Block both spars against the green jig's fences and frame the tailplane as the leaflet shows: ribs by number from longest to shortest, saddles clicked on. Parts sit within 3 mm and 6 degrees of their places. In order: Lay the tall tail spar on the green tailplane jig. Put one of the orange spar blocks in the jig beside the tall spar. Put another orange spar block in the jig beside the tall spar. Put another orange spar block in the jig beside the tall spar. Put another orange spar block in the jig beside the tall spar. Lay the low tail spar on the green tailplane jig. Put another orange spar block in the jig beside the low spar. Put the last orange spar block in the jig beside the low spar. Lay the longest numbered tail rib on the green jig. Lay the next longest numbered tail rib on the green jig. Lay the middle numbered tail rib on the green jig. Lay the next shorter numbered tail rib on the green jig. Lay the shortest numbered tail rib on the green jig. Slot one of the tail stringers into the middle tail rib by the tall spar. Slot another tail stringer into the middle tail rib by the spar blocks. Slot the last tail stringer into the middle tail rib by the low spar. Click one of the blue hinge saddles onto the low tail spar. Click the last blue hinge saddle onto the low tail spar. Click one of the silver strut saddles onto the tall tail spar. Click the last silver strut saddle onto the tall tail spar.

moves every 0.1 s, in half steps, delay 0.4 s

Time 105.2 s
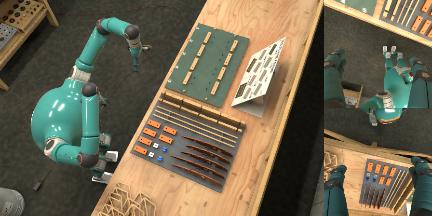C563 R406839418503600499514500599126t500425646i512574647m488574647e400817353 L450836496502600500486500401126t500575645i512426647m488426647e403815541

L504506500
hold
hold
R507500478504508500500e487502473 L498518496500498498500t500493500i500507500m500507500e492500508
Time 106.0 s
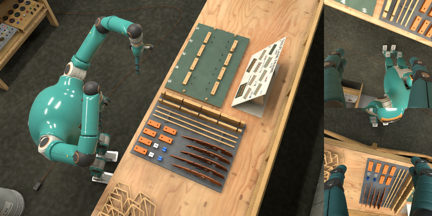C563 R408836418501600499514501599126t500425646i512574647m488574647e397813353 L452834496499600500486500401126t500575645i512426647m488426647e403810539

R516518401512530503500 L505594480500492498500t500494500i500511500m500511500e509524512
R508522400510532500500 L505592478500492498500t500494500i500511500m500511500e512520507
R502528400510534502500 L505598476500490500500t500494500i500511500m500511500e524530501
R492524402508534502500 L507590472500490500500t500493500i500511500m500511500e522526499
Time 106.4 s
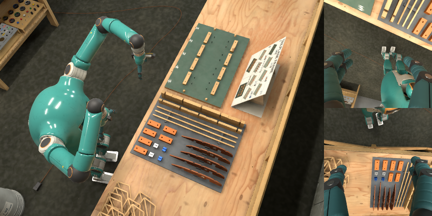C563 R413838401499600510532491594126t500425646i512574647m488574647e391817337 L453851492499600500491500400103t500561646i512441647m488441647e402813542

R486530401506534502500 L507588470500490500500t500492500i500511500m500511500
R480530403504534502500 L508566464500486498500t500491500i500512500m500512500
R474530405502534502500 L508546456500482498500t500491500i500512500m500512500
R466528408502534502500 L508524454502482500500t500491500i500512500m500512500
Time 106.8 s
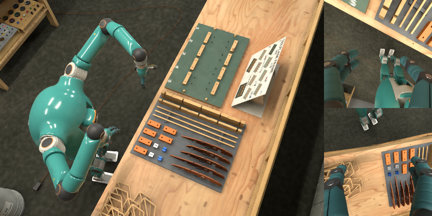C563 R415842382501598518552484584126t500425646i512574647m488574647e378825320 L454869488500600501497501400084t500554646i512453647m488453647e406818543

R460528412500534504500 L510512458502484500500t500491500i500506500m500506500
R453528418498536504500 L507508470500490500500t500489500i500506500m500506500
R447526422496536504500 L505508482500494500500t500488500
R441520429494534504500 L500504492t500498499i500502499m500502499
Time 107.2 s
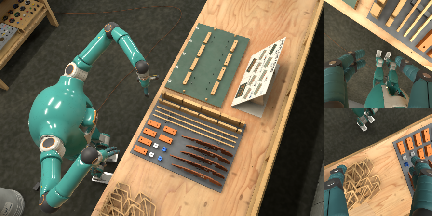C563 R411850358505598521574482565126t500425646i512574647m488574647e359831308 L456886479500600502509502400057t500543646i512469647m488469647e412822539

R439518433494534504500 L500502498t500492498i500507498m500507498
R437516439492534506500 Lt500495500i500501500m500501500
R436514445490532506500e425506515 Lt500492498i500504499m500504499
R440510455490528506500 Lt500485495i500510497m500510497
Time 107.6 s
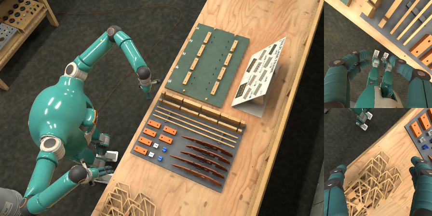C563 R400856340508598518589485543126t500425646i512574647m488574647e337834304 L457887473500600503517503401038t500530646i512475647m488475647e416822533

R443506466492524506500 Lt500500501i500498501m500498501
R453504474492520506500 Lt500504502
R465502480492516504500 Li500493502m500493502
R475500487494512504500
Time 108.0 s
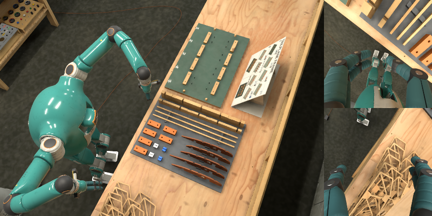C563 R387859326508599510597490520126t500425646i512574647m488574647e318834307 L457888473500600503517503401027t500524644i512479646m488479646e416822532

R480500491496508504500
R490500496498504502500
R496498498
hold
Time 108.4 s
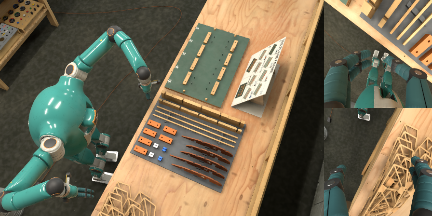C563 R378860321506600504599493508126t500425646i512574647m488574647e308835310 L457888473500600503517503401029t500524645i512478647m488478647e416822533

hold
hold
B501502498
B502505496
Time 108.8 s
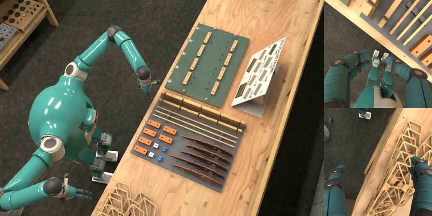C563 R375860320505600501600495504126t500425646i512574647m488574647e305835311 L457888473500600503517503401031t500525645i512476647m488476647e416822533

B504508493
B506511489
B508515486
B510518483
R502500502 B512521481
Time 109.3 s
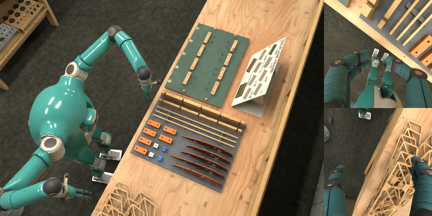C563 R375860320505600502600495503126t500425646i512574647m488574647e305835312 L458887473500600503516503401031t500525645i512476647m488476647e417822533

B513524478
B514526476
B515528474
B517530472
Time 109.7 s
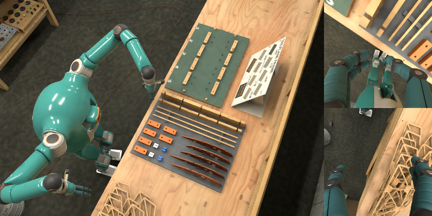C563 R374860325505600501600495499126t500425646i512574647m488574647e304835319 L464887473500600503511503401031t500525645i512476647m488476647e425822535

B518533469
B519534468
B520536467
B520537466
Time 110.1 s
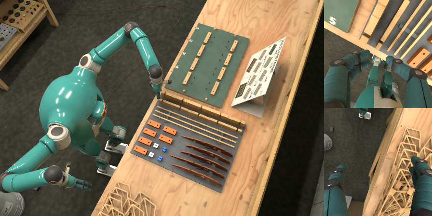C563 R374860333505600501599495491126t500425646i512574647m488574647e304835332 L475887474500600503504503400031t500525645i512476647m488476647e440822538

B520537465
B521538464
B521538465
B521538465
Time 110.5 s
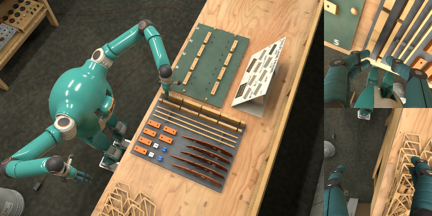C563 R374860344505600500598495481126t500425646i512574647m488574647e304835349 L489888474500600503494503400031t500525645i512476647m488476647e459822541

B521537465
B521537465
B520536466
B519535467
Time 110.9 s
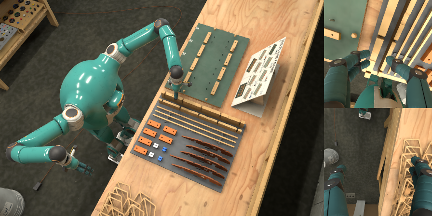C563 R375860355505600500595495471126t500425646i512574647m488574647e306835368 L503888472501600503483503401031t500525645i512476647m488476647e481822542

B518533469
B517531471
B516529473
B515528474
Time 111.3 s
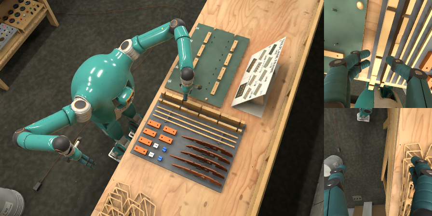C563 R378860366505600499592495461126t500425646i512574647m488574647e310835386 L517888469501600503473503404031t500525645i512476647m488476647e503822541

L500500500 B514525477
B512522479
B510519482
B509516485
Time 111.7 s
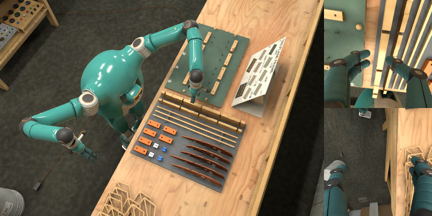C563 R380860374505600499588495453126t500425646i512574647m488574647e315835401 L528888465501600502464503407031t500525645i512476647m488476647e521822537

B507513488
B505510491
B503507494
hold
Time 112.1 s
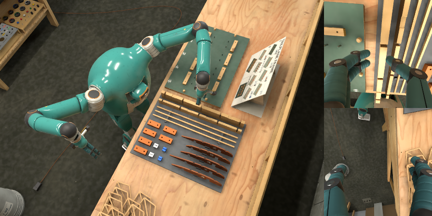C563 R383860380505600498585495448126t500425646i512574647m488574647e319835411 L536888461501600502459503409031t500525645i512476647m488476647e534822534

hold
hold
hold
hold
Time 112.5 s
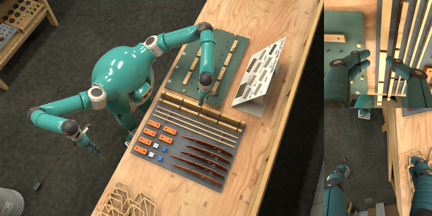C563 R384860382505600498584495446126t500425646i512574647m488574647e322835416 L539888460501600502457503410031t500525645i512476647m488476647e540822533

L496508490500498500500
L491516480
L493526482502498500500
L496532492
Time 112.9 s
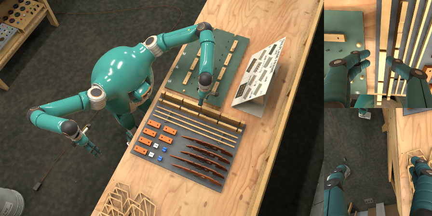C563 R384860382505600498584495446126t500425646i512574647m488574647e321835416 L539888460501600502456503410031t500525645i512476647m488476647e540822533

L500536498
L500538500
L500538500
L500534500
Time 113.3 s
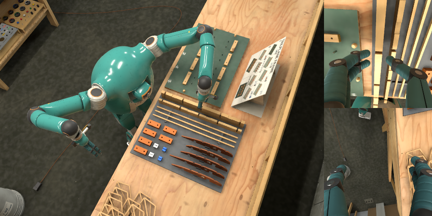C563 R384860382505600498584495446126t500425646i512574647m488574647e322835416 L538892457501600503458504409031t500525645i512476647m488476647e540823529

L500528500
L500522500
hold
hold
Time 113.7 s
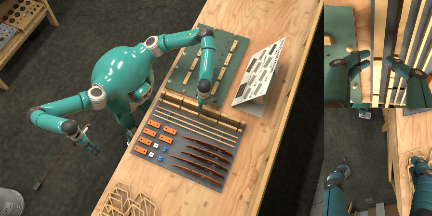C563 R384860383505600498584495446126t500425646i512574647m488574647e322835416 L538899457501600503458504409031t500525645i512476647m488476647e541826528

L500500500
hold
Lt500496500i500505500m500505500
Lt500492500i500508500m500508500
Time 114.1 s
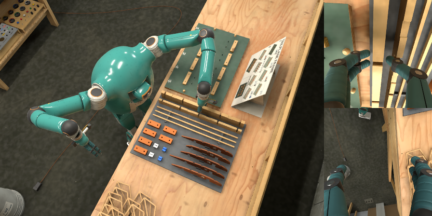C563 R384860382505600498584495446126t500425646i512574647m488574647e322835416 L538904457501600503458503409031t500525645i512476647m488476647e542828527

Lt500493498i500506498m500506498
Lt500498500i500503500m500503500
Lt500496500i500505500m500505500
Lt500497501i500503501m500503501
Lt500496500i500501500m500501500
Lt500492497i500507497m500507497
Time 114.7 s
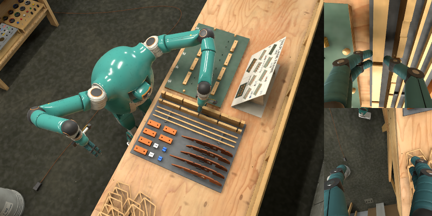C563 R384860382505600498584495446126t500425646i512574647m488574647e322835416 L538904457501600503458503409019t500518645i512482646m488482646e542828527

Lt500483492i500514494m500514494
Lt500479489i500518492m500518492
Lt500481490i500517493m500517493
Lt500479490i500518493m500518493
Lt500478489i500519492m500519492
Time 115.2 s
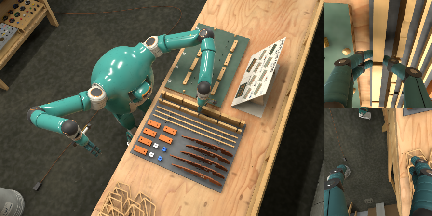C563 R384860382505600498584495446126t500425646i512574647m488574647e322835416 L538904457501600503458503409014t500516645i512484647m488484647e542828527

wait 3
L500496500
L500486500
L500472502
L507460514500508500500
L515452531500518500500e496482538
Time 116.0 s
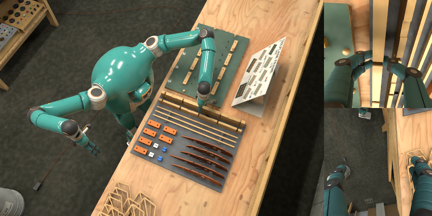C563 R384860382505600498584495446126t500425646i512574647m488574647e322835416 L538904457501600503458504410012t500515644i512485646m488485646e542828527

L522460549500526500500e498486552
L529474561500534500500e501496568
L533482567500538500500
L533490567500538500500t500479490m500517493
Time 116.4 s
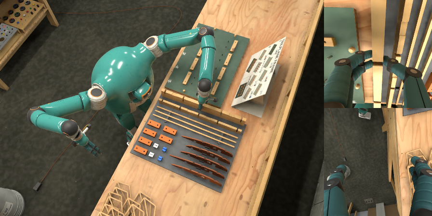C563 R384860382505600498584495446126t500425646i512574647m488574647e322835416 L539897459501600503454503411012t500515644i512485646m488486646e542826529

L533492565500538500500
L531494565502538500500
L531494565502538500500
L533496567500538500500
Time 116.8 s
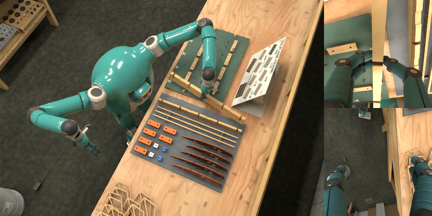C563 R384860383505600498584495446126t500425646i512574647m488574647e322835416 L545892472502600502433503426012t500515644i512485646m488486646e542825543

L533498567500538500500
L531498567502538500500
L531500565502538500500
L531500565500538500500
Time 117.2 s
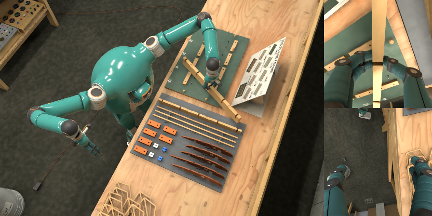C563 R384860382505600498584495446126t500425646i512574647m488574647e322835416 L551891485502600502416503445012t500515645i512485646m488486646e541828558

L533498565500538500500
L533498565500538500500
L531498565500538500500
L531498567500538498500
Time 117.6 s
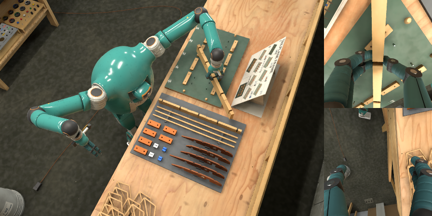C563 R384860382505600498584495446126t500425646i512574647m488574647e322835416 L559891502503600501403503475012t500515645i512485646m488486646e538832571

L533498567502538498500t500480490i500518493
L531498565502538500500
L528500557500534500500
L526500553500530500500
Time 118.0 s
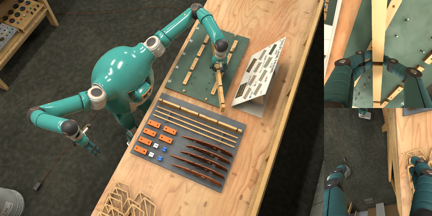C563 R384860382505600498584495446126t500425646i512574647m488574647e322835416 L566891516502600500400502503012t500515645i512485646m488486646e533835582

L522502545500526500500
L519506535500520500500
L511510522502512500500
L506512510502508498500
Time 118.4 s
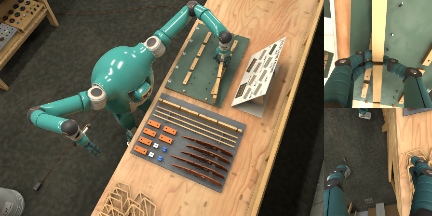C563 R384860383505600498584495446126t500425646i512574647m488574647e322835416 L572891530503600499405503530012t500515645i512485646m488486646e527837590

L502508504
L500502502500500500500
hold
hold
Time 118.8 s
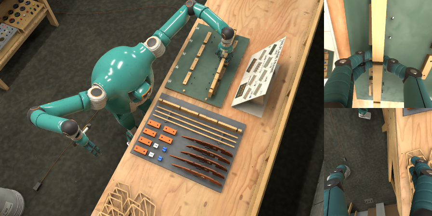C563 R384860383505600498584495446126t500425646i512574647m488574647e322835416 L576893537502600499409502542012t500515645i512485646m488486646e525838593

Lt500481491i500517493m500516494
hold
L498498498
hold
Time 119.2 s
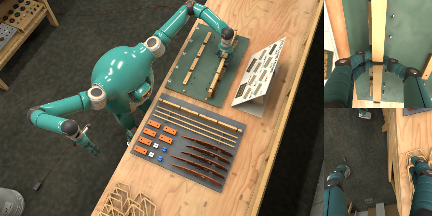C563 R384860383505600498584495446126t500425646i512574647m488574647e322835416 L576894537503600499410503543012t500515645i512485646m488486646e525838593

hold
Lt500482491
Lm500515493
Lt500482492m500515494
L496500500498502500500i500516493
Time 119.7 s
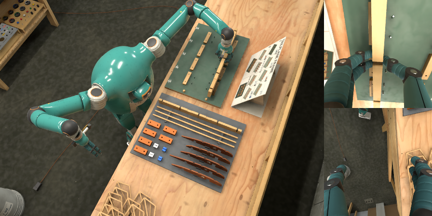C563 R384860382505600498584495446126t500425646i512574647m488574647e322835416 L576894537503600499410503543012t500515645i512485646m488486646e525838593

L492506502498504498500
L492514504498504496500
L494518504
L498520500
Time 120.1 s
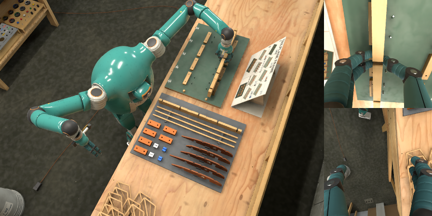C563 R384860382505600498584495446126t500425646i512574647m488574647e322835416 L576894537503600499410503543013t500515645i512485646m488486646e525838593

L500520500
L502516498
L502508498
L502502498
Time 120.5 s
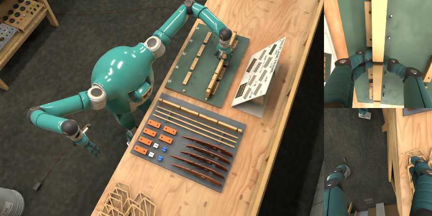C563 R384860383505600498584495446126t500425646i512574647m488574647e322835416 L574897537504600498411505545013t500515645i512485646m488486646e523839595

hold
hold
L500502500t500486494i500512496m500511496
L498500502t500495499i500504499m500504499
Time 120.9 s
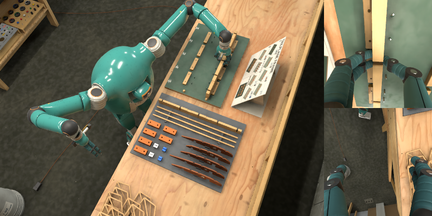C563 R384860383505600498584495446126t500425646i512574647m488574647e322835416 L575901537504600498411505545013t500515645i512485646m488486646e523839595

L496500502t500501500i500499500m500499500
L496498502t500502500i500498500m500498500
L498482502t500503500i500497500m500497500
L498464498t500504500i500496500m500496500
L489458488498490500500t500512500i500489500m500488500
L479464473498478500500t500519500i500482500m500481500
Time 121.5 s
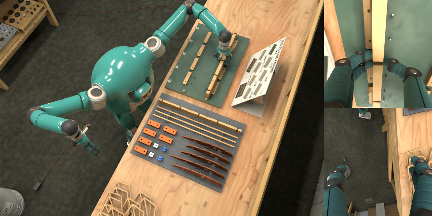C563 R384860382505600498584495446126t500425646i512574647m488574647e322835416 L574901537504600498411505545014t500516645i512485647m488485647e523839595

L472476463498470502500t500525500i500476500m500475500
L466486455498464502500t500524500i500476499m500476499
L464494452498462502500i500483499m500483499
L464496452498462502500
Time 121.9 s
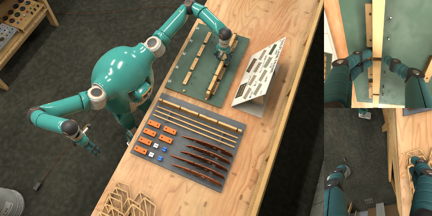C563 R384860382505600498584495446126t500425646i512574647m488574647e322835416 L573895536505600497409505542026t500522645i512479647m488479647e523839595

L464498452496462502500
L464500452496462502500
L464500452496462502500
L464500454496462500500
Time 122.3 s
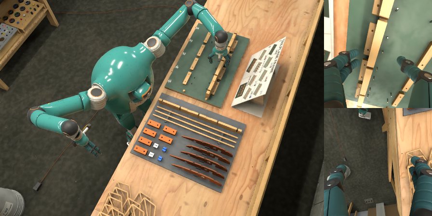C563 R384860382505600498584495446126t500425646i512574647m488574647e322835416 L567891528505600497402505521076t500548646i512455647m488454647e525838592

L464500452496462500500
L464500452496462500500
L464500452496462500500
L464500454496462500500e515486467
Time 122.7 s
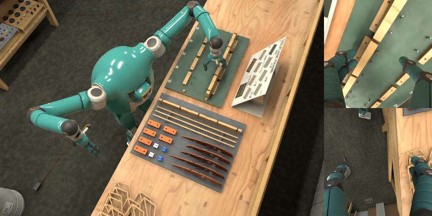C563 R384860382505600498584495446126t500425646i512574647m488574647e322835416 L558891517505600496401504489087t500553646i512449646m488449646e529837588

L464500452496462500500
L462500452496462500500
L464502454498462500500
L464500454498462500500
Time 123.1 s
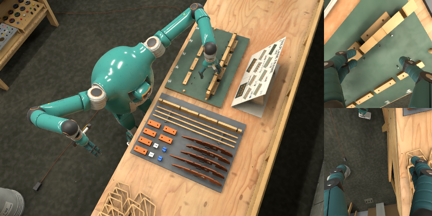C563 R384860382505600498584495446126t500425646i512574647m488574647e322835416 L551891506507600495408505461087t500553646i512449646m488449646e533835582

L464500452496462500500
L464500452496462498500
L462500452498462498500
L462500452498462498500
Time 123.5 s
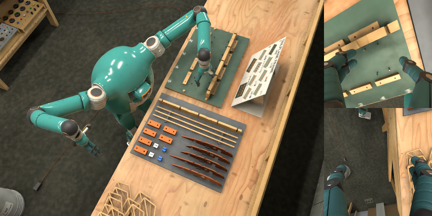C563 R384860382505600498584495446126t500425646i512574647m488574647e322835416 L544891497509600495421504439087t500553646i512449646m488449646e537832573

L464500452496462498500e507480438
L464500452496462498500e503478438
L464498452498462498500
L464500452498462498500
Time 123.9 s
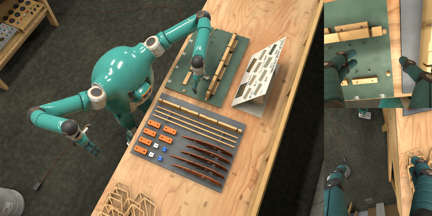C563 R384860383505600498584495446126t500425646i512574647m488574647e322835416 L535891485512599497444504417087t500553646i512449646m488449646e541830560

L464500452498462498500
L464500452498462498500
L462500452498462496500
L462500452498462496500
